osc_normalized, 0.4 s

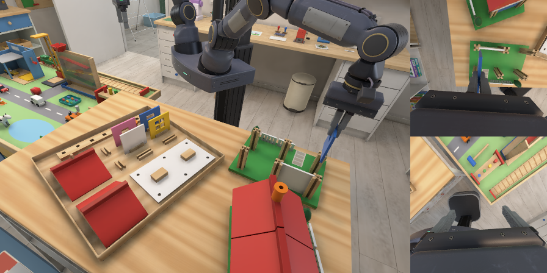R 373 -242 1050, 0 0 -100, 0 -100 0, 110. L 87 791 995, 4 2 -100, 51 -86 0, 5. Base. Camera 619 1011 1345, -40 -65 -65, -87 49 4

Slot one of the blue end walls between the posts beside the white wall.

[0.000, -0.002, 0.000, 0.000, 0.000, 0.000, -1.00, -0.048, 0.042, -0.154, -0.002, -0.002, 0.006, 1.00, 0.000, 0.000, 0.000]
